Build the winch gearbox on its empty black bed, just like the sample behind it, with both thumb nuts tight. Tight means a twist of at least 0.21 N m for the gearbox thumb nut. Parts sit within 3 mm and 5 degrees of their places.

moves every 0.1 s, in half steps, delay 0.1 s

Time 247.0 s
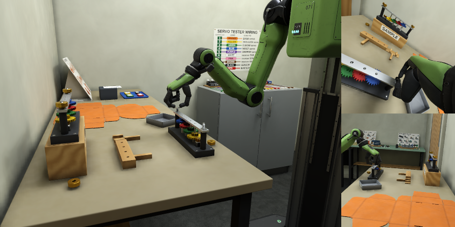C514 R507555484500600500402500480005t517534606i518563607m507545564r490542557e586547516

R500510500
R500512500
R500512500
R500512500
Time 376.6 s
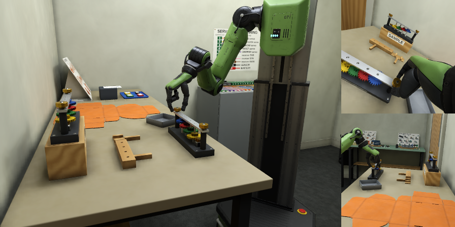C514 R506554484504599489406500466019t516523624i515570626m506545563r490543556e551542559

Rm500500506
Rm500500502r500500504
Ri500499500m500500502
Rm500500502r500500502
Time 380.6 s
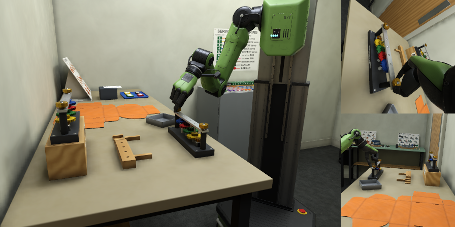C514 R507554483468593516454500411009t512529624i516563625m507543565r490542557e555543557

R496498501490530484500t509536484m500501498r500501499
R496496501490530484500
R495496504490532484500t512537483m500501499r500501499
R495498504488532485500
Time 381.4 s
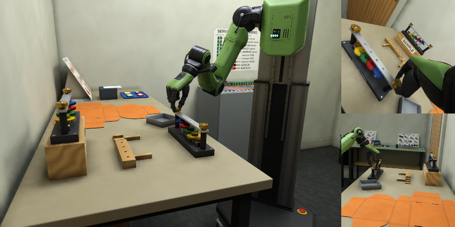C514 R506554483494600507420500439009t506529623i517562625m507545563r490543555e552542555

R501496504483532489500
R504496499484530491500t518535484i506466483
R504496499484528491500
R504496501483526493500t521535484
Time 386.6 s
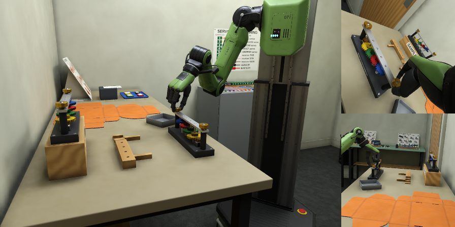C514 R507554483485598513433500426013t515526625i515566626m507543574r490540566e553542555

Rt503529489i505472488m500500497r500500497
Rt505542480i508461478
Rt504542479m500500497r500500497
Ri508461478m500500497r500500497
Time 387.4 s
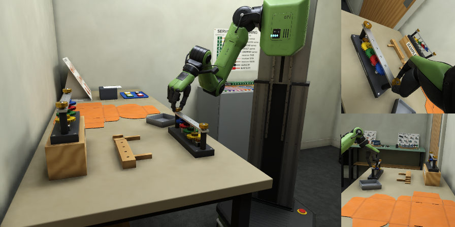C514 R506554484485598513433500426009t517529624i515564625m507544567r490540560e553542555

hold
Rm500500497r500501498
R499500498497506497500
R500500500494512496500
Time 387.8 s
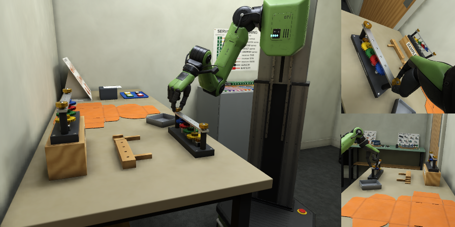C514 R506554483485598513432500426009t517529624i515564625m507544564r490541557e553542555

R498500501494516494500i508460478m500501499r500502499
R498500501493516492500
R498498501493518492500
R498498501492518494500
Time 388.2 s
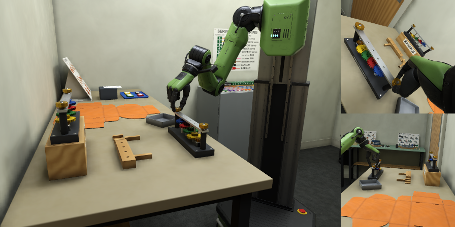C514 R507554483492599510424500435010t515529624i516564625m507545563r490543556e552542555

R498500501492516494500
R498500501492516494500
R498500501492516494500
R499498503492516494500
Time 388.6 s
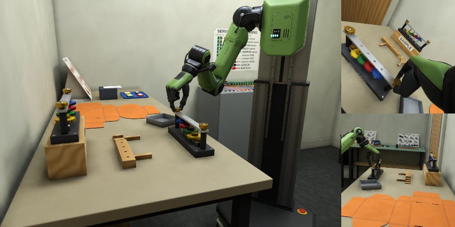C514 R507554483497600504417500445009t512529624i516563625m507545563r490543556e551541556

R497498503492516494500
R497500503492516494500t510540480
R499498503492516494500
R499498503492516494500
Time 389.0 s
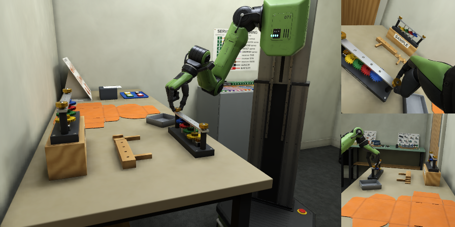C514 R507554483501600498411500455009t511530623i517563625m507545563r490543556e551541557

R499500503492516494500
R499500503490514497500t513540480i507461478
R499498503490514497500
R499498503490514497500
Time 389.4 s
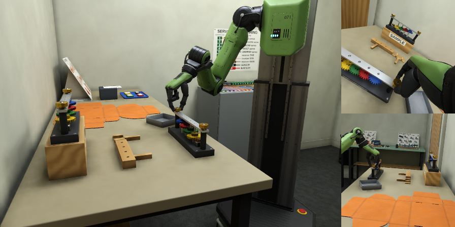C514 R506554483503599491407500464009t510530623i517563625m507545563r490543556e551541558

R499500503
R499500503497504499500t515540479
hold
Rt516540479
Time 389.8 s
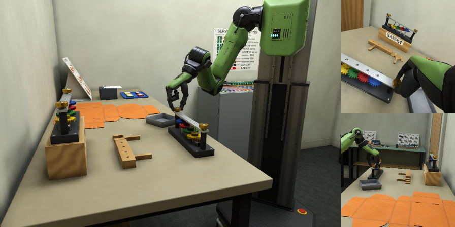C514 R506554484504599487405500469008t509530623i517563625m507545563r490543556e551542559

hold
R499498503499504498500
R498500505497508499500t517540479
R498500505495508498500
R498500505493508498500
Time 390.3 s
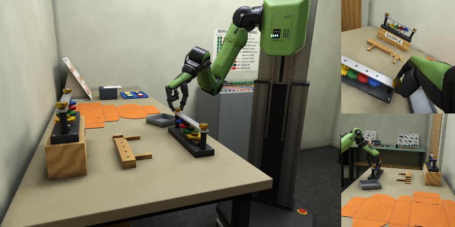C514 R506554484504599485404500472008t510530623i517563625m507545563r490543556e551542559

R498500507493508498500t518540479i508462479
R498500507495508498500
R498500505497506499500
hold
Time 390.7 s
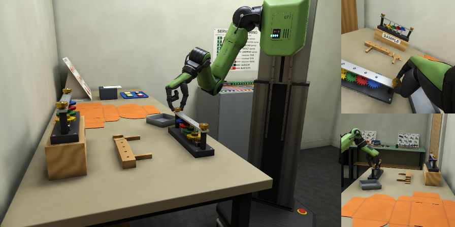C514 R506554484504598481403500476009t511530623i516563625m507545563r490543556e551542561

R499500504
Rt518541478i508462480
Rt515536483i506467484
Rt508516495i502485495
Rt500499500i499500500
Rt500498500i499502500
Rt500497500i499502500
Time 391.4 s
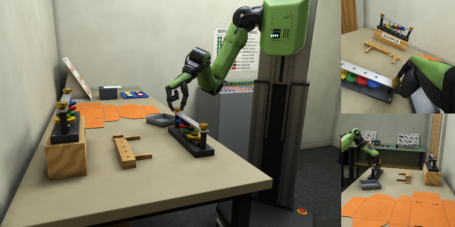C514 R506554484504598481403500477011t510529623i516566625m507545563r490543556e551542561

Rt500496500i500503500
Rt502490501i500509500m500499504r500498504
Rt503492501m500498507r500497506
Rt503495501i500504500m499498507r500497507
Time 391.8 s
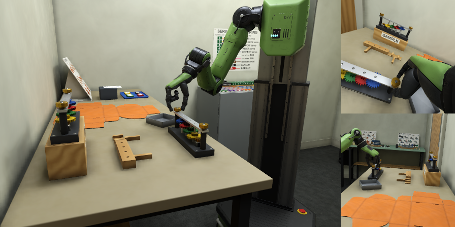C514 R506554485504598481403500477021t512522624i515572626m507544565r490542558e551542562

Rt502499500m499500506r500499506
Rm500501504
Rm500501503r500500502
Rt501500500r500500501
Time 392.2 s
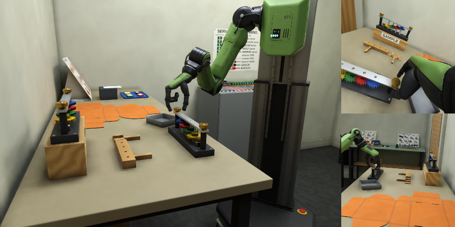C514 R506554485504598481403500477024t514519624i515574625m506543573r490540565e551542562

Rr500500501
hold
R500498500t500497500i499503500
R500482500500502500500t500489500i499511500
R503460501502502499500t500481500i500519500
R508452504507496502500
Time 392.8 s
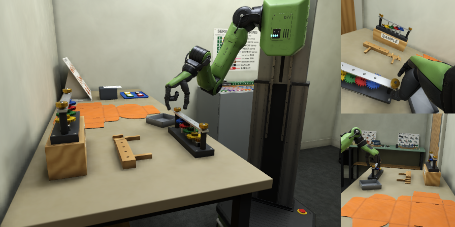C514 R506552485504598481402500478035t515512624i515582626m506543574r490540566e551541561

R511456507514486504500
R514466510519480506500
R515472512519476506500i500501500
R517476513517478505500
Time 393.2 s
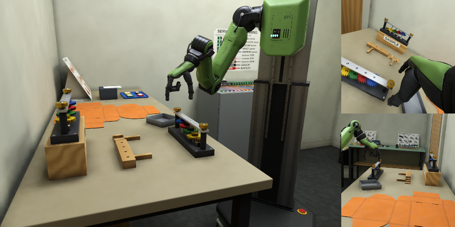C514 R508543487502600491405500468054t515500624i515594626m506543574r490540566e548540556

R520476514514482504500
R515484512510488503500
hold
R503498501
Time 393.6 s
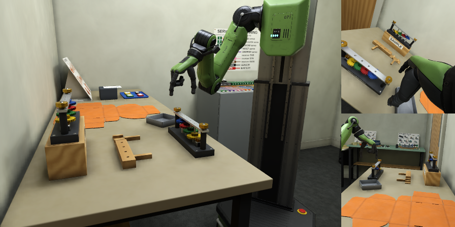C514 R511539490500600500410500457054t515500624i515594626m506543574r490540566e547539554

hold
hold
R500494500e500492500
R500478500e500478500
R500460500e499462498
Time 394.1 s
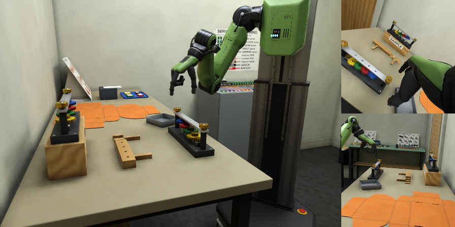C514 R512539490500600500410500457054t515500624i515594626m506543574r490540566e547539554

R500450500e497454497
R500446500e496452495
R500452500e499454496
R500456500e500456500
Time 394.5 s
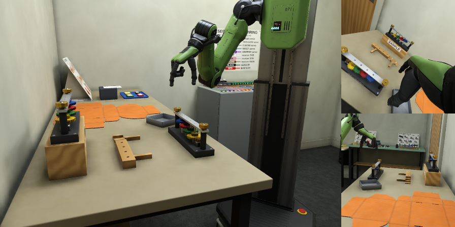C514 R512529490500600500409500457054t515500624i515594626m506543574r490540566e547530553

R500466500e505460507
R500482500e505472509
hold
hold
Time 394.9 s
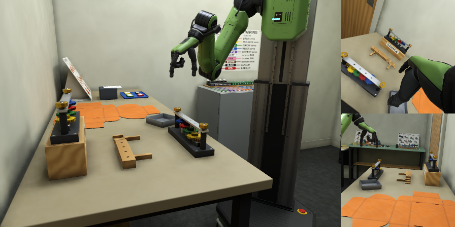C514 R512522490500600500410500457054t515500624i515594626m506543574r490540566e547522554

hold
hold
hold
hold
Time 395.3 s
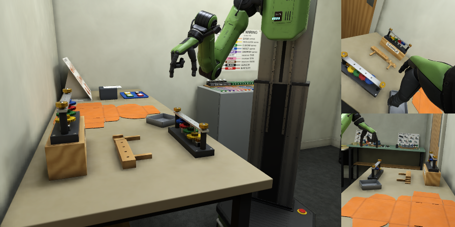C514 R511522490500600500410500457054t515500624i515594626m506543574r490540566e547522555

hold
hold
hold
hold
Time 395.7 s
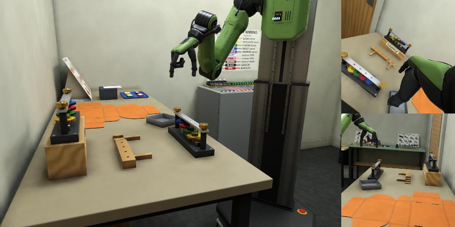C514 R511522490500600500410500457054t515500624i515594626m506543574r490540566e547522554

hold
hold
hold
hold
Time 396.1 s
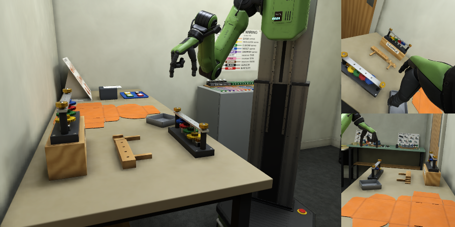C514 R511522490500600500410500457054t515500624i515594626m506543574r490540566e547522554

done
